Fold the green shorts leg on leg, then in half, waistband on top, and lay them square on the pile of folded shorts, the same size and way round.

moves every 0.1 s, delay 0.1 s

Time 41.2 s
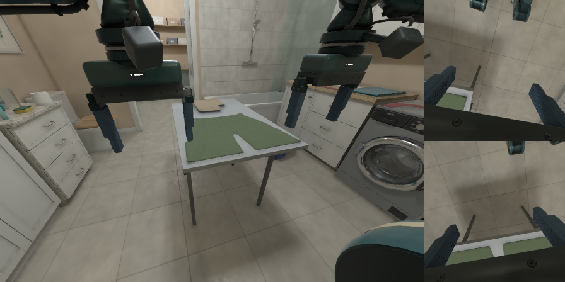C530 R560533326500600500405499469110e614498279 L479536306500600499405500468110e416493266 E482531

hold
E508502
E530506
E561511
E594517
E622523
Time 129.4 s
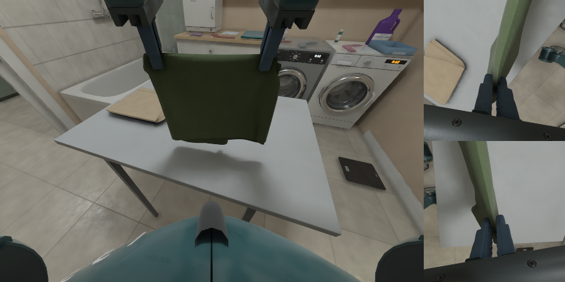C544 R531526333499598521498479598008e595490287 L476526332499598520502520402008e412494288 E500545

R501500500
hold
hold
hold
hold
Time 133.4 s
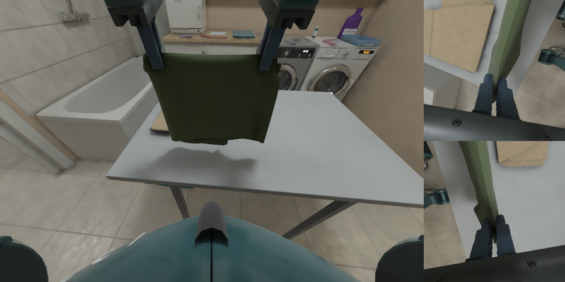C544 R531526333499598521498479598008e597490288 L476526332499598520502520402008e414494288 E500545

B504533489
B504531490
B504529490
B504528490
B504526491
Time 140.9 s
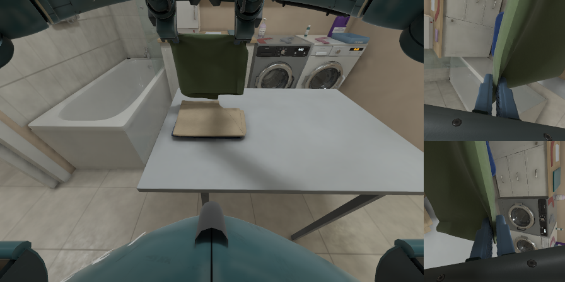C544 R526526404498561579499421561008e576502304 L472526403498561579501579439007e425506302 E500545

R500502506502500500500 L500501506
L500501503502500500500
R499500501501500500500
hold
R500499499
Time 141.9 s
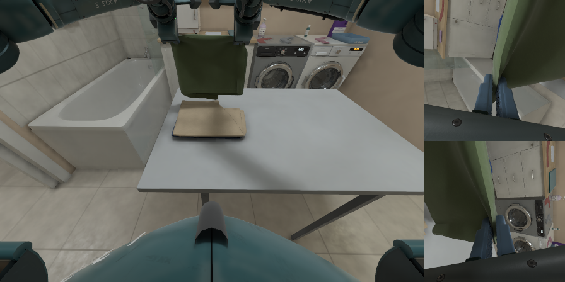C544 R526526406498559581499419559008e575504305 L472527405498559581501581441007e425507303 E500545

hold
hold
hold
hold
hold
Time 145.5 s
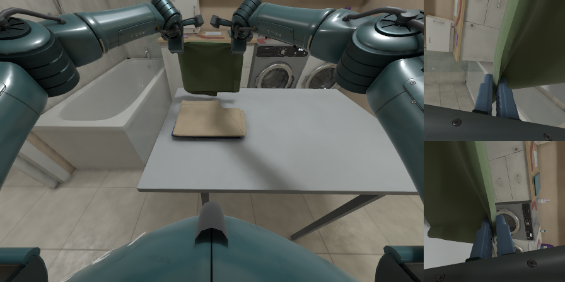C544 R527535425498547588499412547008e565515311 L472534424498546589501589454007e437517310 E500545

R500511505 L500510505501500500500
R500510504501500500500 L500510503
R500509502 L500509502
R500508499 L500507500
R500507497 L500507498
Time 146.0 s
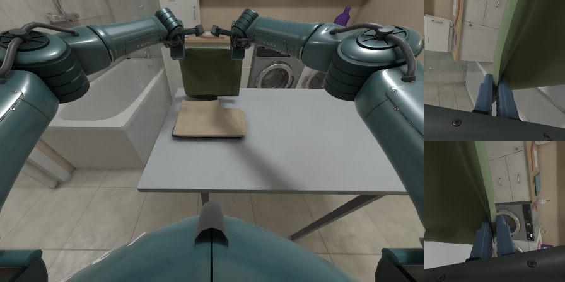C544 R527540428497546589499411546008e563519312 L472540426498546589501589454007e439520311 E500545

R500506495 L500507495
R501505493 L500506493
R501505491e509492498 L500505491
R500505490499500500500 L500504490500500500500
R500504490 L499504490499500500500
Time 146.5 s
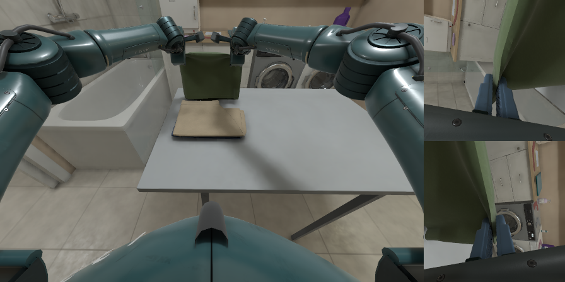C544 R527544425498546589499411546008e567518312 L472544424498546589501589454007e434520310 E500545

R500505490 L500504490
R501504490 L500504490
R501503490499500500500 L501504490
R500504489 L500504490499500500500e493494497
R500504489499501500500 L500504489
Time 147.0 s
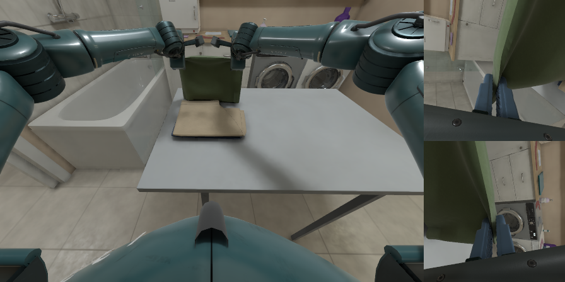C544 R527546419497547588499412547008e572515310 L472546418498547588501588453007e429519309 E500545

R500503488 L500503488499500500500
R500503488499500499500 L500503488
R501503488 L500503488499500500500
R500503487499500500500 L500504488
R500503487 L500503488
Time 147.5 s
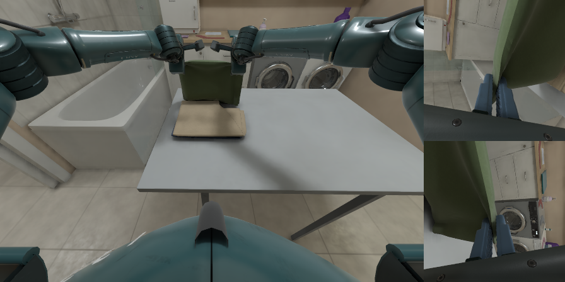C544 R527549413498549587499413549008e577513309 L472549412498549587501587451007e424517307 E500545

R500503488499500500500 L500503488
R500504488 L500503488499500500500
R500504489 L500504489
R501504489 L500504489
R500504489 L500505489
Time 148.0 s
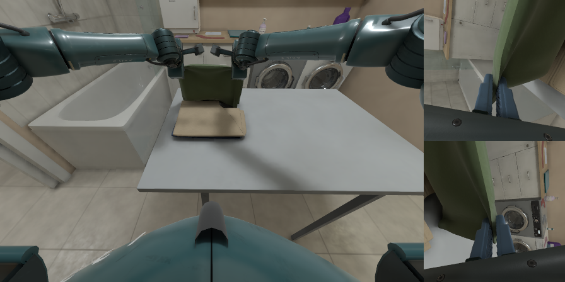C544 R527551407498550587499413550008e581511307 L472551405498550587501587450007e420516305 E500545

R500504489 L501505490
R501505490 L500505490
R501505490 L500505490
R500505490 L500505490
R500504490 L500505490
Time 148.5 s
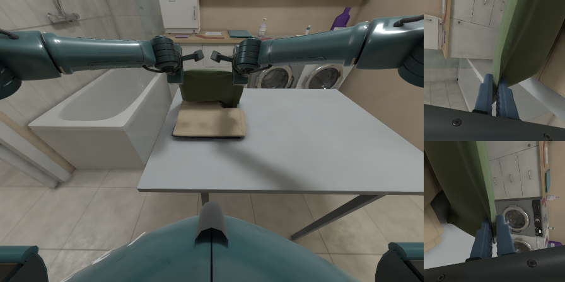C544 R527554401498550587499413550008e584511306 L473553400498550587501587450007e417516303 E500545

R500504491 L500505491
R500503494 L500503495
L500501498
hold
hold
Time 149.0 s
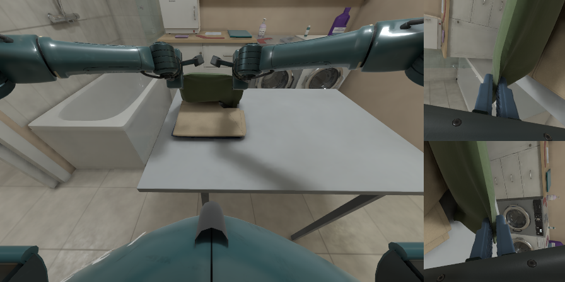C544 R527556397498550587499413550008e586511305 L473556396498550586501587450007e415516303 E500545

hold
hold
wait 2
R500500495e501496498 L500500496
R501500491e504495496 L500501491
R501500489e505496496 L500501488
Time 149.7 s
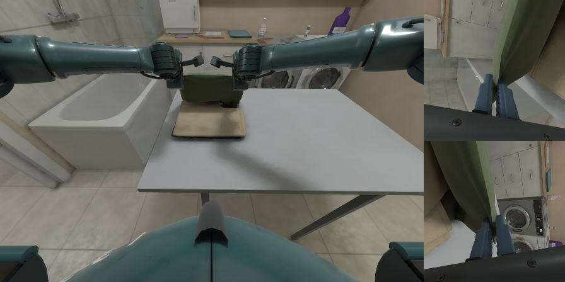C544 R527556396498550587499413550008e586510305 L473556395498550586501586450007e415516302 E500545

R501502489 L500501489
R500502489 L500502490
R500502489 L500502490e497496497
R500502489 L500502490
R501503490 L500502490
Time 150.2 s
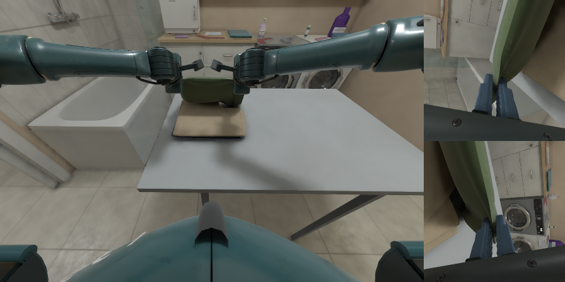C544 R527557390498550587499413550008e589509304 L473557389498550586501587450007e412515301 E500545

R500503490 L500504489
R500503490 L500504490
R500503490 L500504490
R500504490 L500504490
R500505490 L499504490
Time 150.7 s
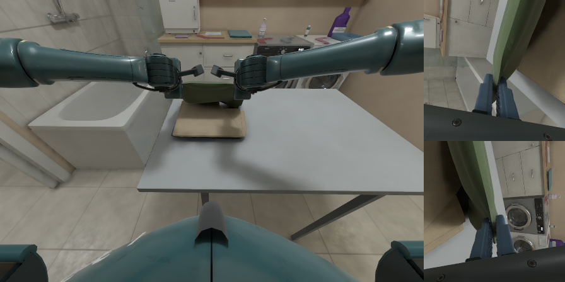C544 R527559385498550587499413550008e591509303 L473559384498550586501586450007e410515300 E500545

R501505490 L499504490
R501505490 L500505491
R500506490 L500506491
R500506491 L500507490
R500507491 L500507490
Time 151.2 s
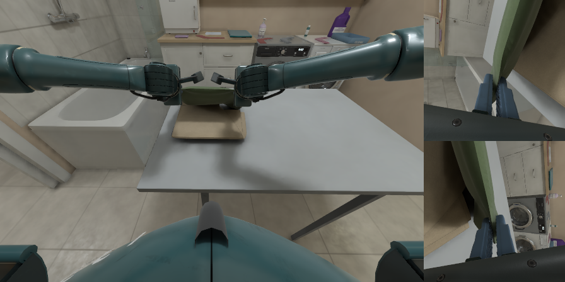C544 R527562380498550586499414550008e593510302 L473562379498550586501586450007e408516299 E500545

R500507490 L500507491
R500507490e501499499 L500507492
R501507491 L500508491
R500508492 L500508491
R501508492 L500508492
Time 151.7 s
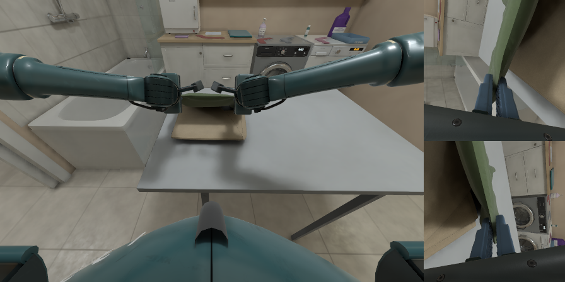C544 R528566375498550587499413550008e593510302 L473566374498550586501586450007e407518299 E500545

R500508492 L500508492
R500508492 L500508492
R500508492 L500508493e502500501
R500508492 L500508493501499500500
R500508493501500500500 L500507492
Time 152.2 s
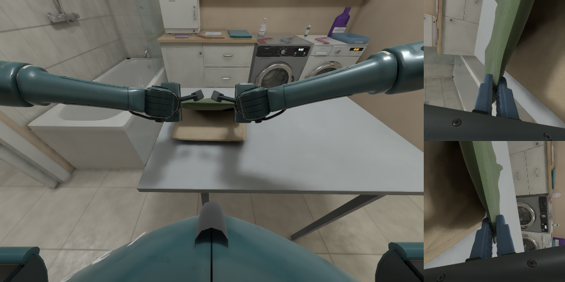C544 R528571371498550586499414550008e594512303 L473571370498550586501587450007e406520299 E500545

R500508493 L500508493
R501508493 L500509494
R501509493 L500509493501500500500
R500509493501500500500 L500508493
R500508494 L500508494
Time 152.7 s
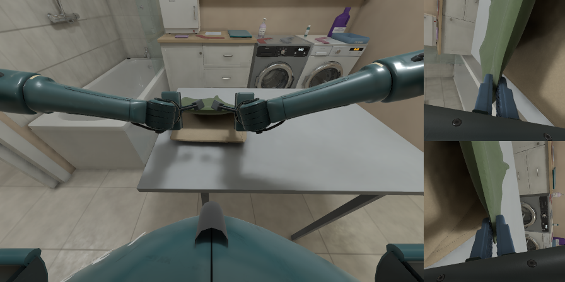C544 R528575368498549587499413549008e594515304 L473575367498549587501587451007e406522299 E500545

R500508495 L500509495
R500508495 L500508495501500500500
R500508495 L500508496
R500507496501500500500 L500508496
R500507496e497503502 L500508496
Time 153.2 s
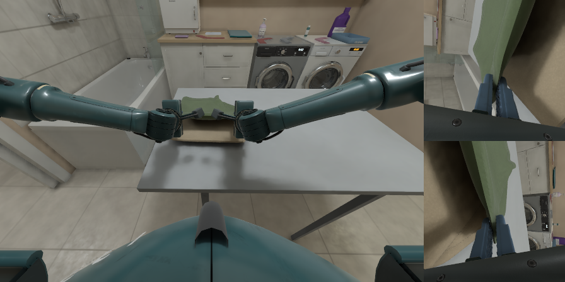C544 R528580365498548587499413548008e594518305 L473580364498548588501588452007e406525300 E500545

R500508496e498502502 L500507496501500500500
R500507497501500500500e498504502 L500507497
R501508497e498506502 L500508497
R500507497e501504501 L500508497
R500504498e500502501
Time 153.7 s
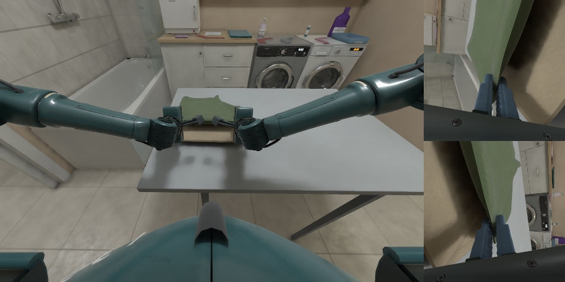C544 R528584364498547588499412547008e593520306 L473584362498548588501588452007e406527301 E500545

hold
hold
hold
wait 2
R500496502 L500496503
R500493505 L500493505
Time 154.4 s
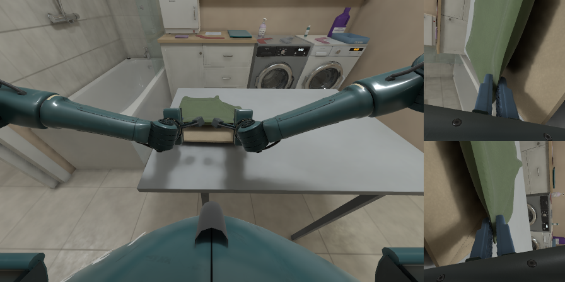C544 R528585363498547588499412547008e593521306 L473585362498548588501588452007e406528301 E500545

R500491507 L500491506
R500492507499500500500 L499491507
R500491507 L499492508499500500500
R500491507 L500492507
R500491508 L500491507
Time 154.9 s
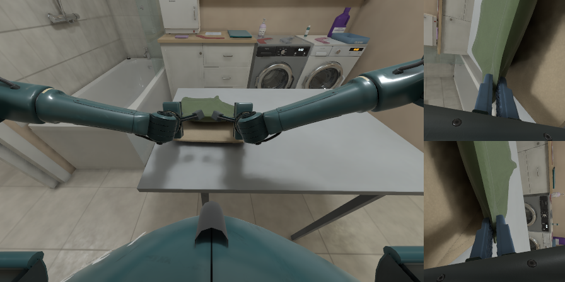C544 R528581367498548588499412548008e593519305 L473581366498548588501588452007e406526301 E500545

R500491508 L500490508
R500491508499500500500 L499490509
R500491508 L500491508
R500490509 L500490508499500500500
R500490509 L500490509e503491499
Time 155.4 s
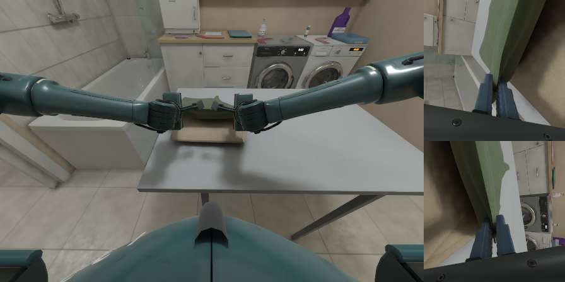C544 R528576371498549587499413549008e593516305 L473576370498548587501587452007e406524300 E500545

R500490509e498492498 L500489509
R500490509 L500490509
R499489509499500500500 L499489509
R500490509 L499490509
R500490509 L500489509500500500500
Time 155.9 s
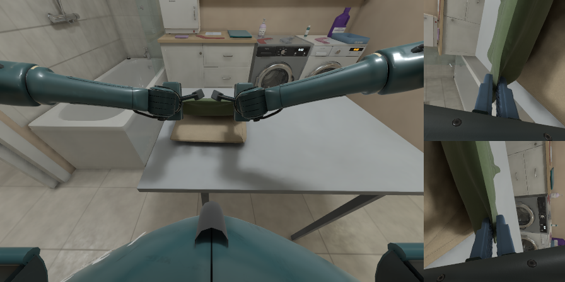C544 R528570376498550587499413550008e593513304 L473570375498549587501587451007e408520300 E500545

R500490509 L500489509
R499490509 L500490509499500500500
R499490509499500500500 L499490510
R500490510 L499490510
R500490510 L500490510
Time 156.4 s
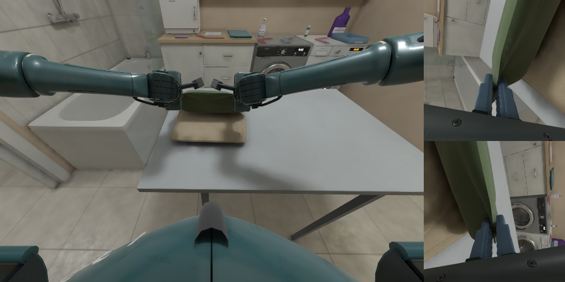C544 R527565381498550586499414550008e592511303 L473565380498551586501586450007e409518300 E500545

R500490510 L500490511499500500500
R500490511499500500500 L499489511
R500490510 L499489510
R499490509 L500490509500500500500
R499490508500500500500 L500491508499500500500
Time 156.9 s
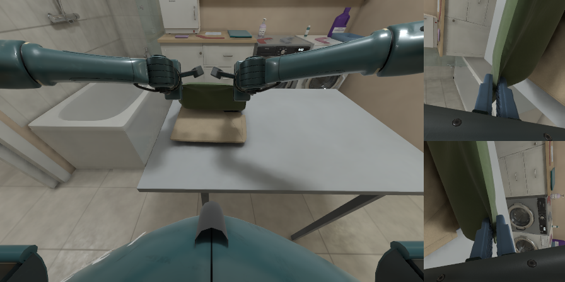C544 R527560387498552586499414552008e590509303 L473560386498552586501586448007e410516300 E500545

R500491507499500500500 L500491507
R500491504 L500491505
R500492502 L499492503500500500500
R500493501499501500500 L499492501499500500500
R500492500e497494498 L499492500
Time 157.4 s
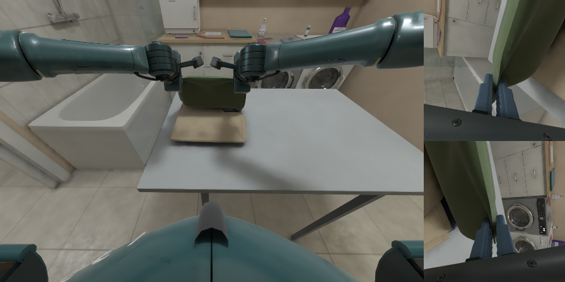C544 R527555390498553585499415553008e589508303 L473555389498553585501585447007e412514300 E500545

R500492499e498493497 L500492499
R500492499 L499492499500501500500
R500494499499500500500 L499493499499501500500
R499494499 L499494499
R500495499 L500495499e502493498
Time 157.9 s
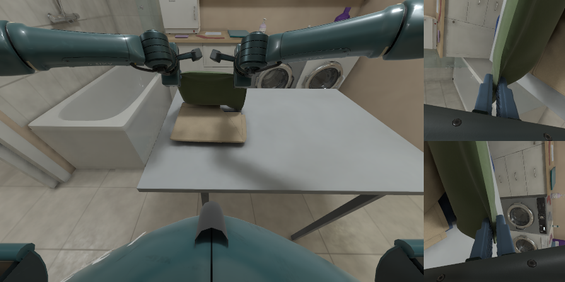C544 R527551389499554584500416554008e588505302 L472551389499554584501584446007e411512299 E500545

R500496498 L500496499e502493498
R500498497 L500498498e500498499
R500499497 L500499497
R500500497 L500500496
R500500496 L500499496
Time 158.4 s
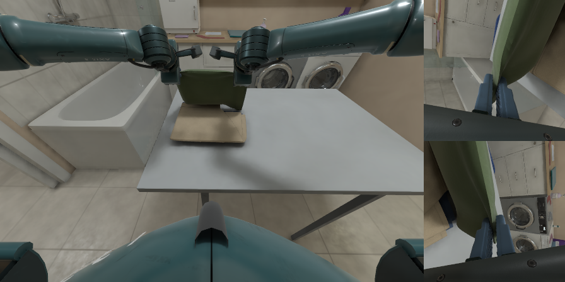C544 R527550388499554584499416554008e588504301 L472550388499554584501584446007e412510298 E500545

R500500494 L500499495
R501499494 L500499494
R501499493 L500500493
R500499493500501500500 L500500493
R500500492 L500500493
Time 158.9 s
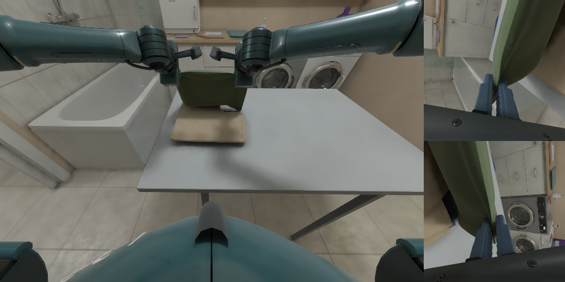C544 R527550386499554584500416554008e590503300 L472550385499554584501584446007e410510298 E500545

R500500492 L499499493
hold
R500499498 L500500498
hold
hold
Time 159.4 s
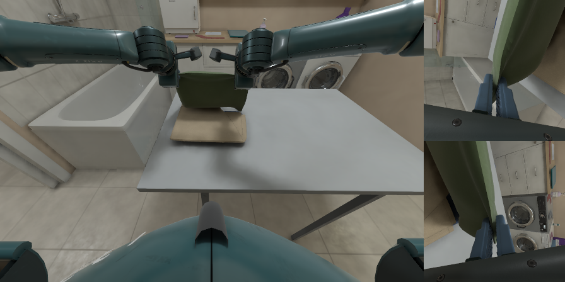C544 R527550383499554584500416554008e590503300 L472549382499554584501584446007e409510297 E500545

hold
hold
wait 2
R500500497 L500499498500501500500
R500500494500501499500 L499499496
R499499493 L499499495500501500500
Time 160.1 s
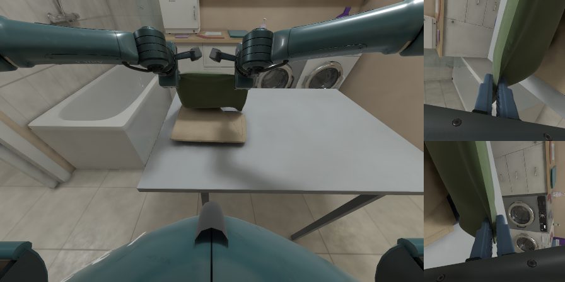C544 R527550382499554584500416554008e591503300 L472550382500555584501584445007e409510297 E500545

R499499493500501500500 L499500495500501501500
R500500493500501500500 L499500496500501501500
R500500494500502500500 L499500496500501500500
R500500494 L499499496
R499500494 L499499495501501500500
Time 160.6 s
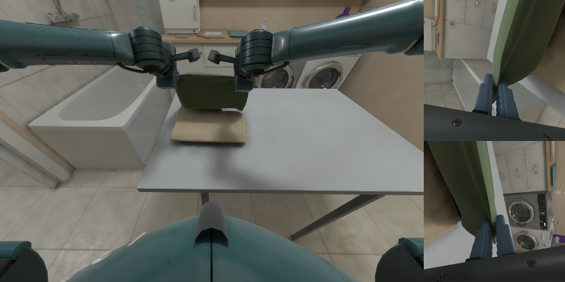C544 R527550379502554584501416554008e590502299 L472550380501555584499584445007e407510295 E500545

R500500494 L500500495
R500499495500501500500 L500500496
R500499495 L499500496
R500500495 L499500496500501500500
R500502496 L499501496
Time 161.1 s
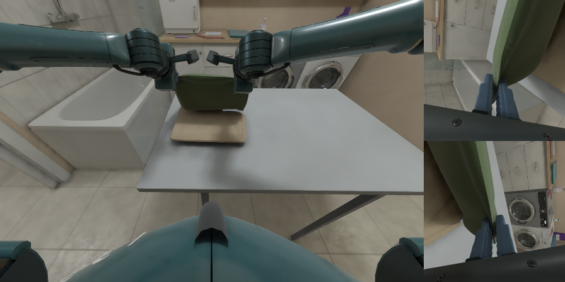C544 R526550376502555584502416555008e591501299 L472550378502554584499584446007e406510294 E500545

R500503496 L500503496
R500506496e499499500 L500506497
R500508497501500500500e498500501 L500508497
R500510497 L499510497501499500500
R500511497 L499511497
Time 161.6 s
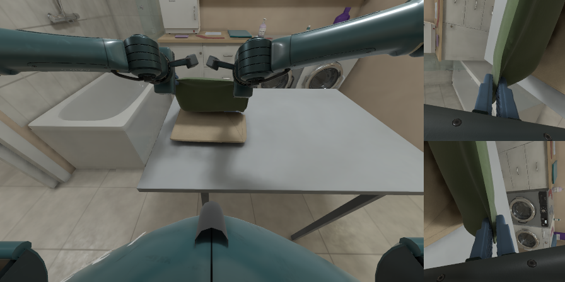C544 R526552374502554584501416554008e591501299 L472552376503554584498584446007e404511294 E500545

R500512497 L500512496
R500512496501500500500 L500512496501500500500
R500512496 L500512496
R500511496 L500511496
R500511495 L499510495
